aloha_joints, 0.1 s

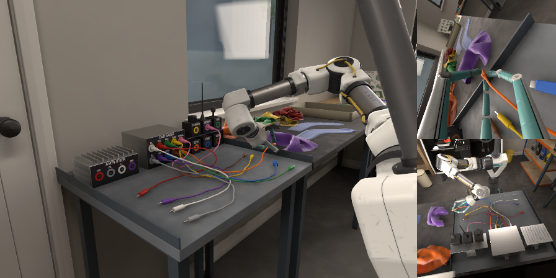R joints 152 42 -131 104 -109 116 130, 607 -442 38, 6 -87 -49, -3 49 -87, 7, tips 0 -20 199, 5 2 199, -4 2 199. Torso joints 98. Base. Camera 87 522 357, 64 -72 -26, -75 -66 0
[2.658, 0.736, -2.290, 1.822, -1.900, 2.023, 2.267, 0.04, 0.000, -0.020, 0.199, 0.005, 0.002, 0.199, -0.004, 0.002, 0.199, 0.098, 0.000, 0.000, 0.000]

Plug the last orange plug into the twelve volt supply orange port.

[2.684, 0.747, -2.289, 1.872, -1.927, 2.004, 2.241, 0.02, 0.000, -0.013, 0.198, -0.005, -0.003, 0.195, 0.006, -0.003, 0.195, 0.098, 0.000, 0.000, 0.000]
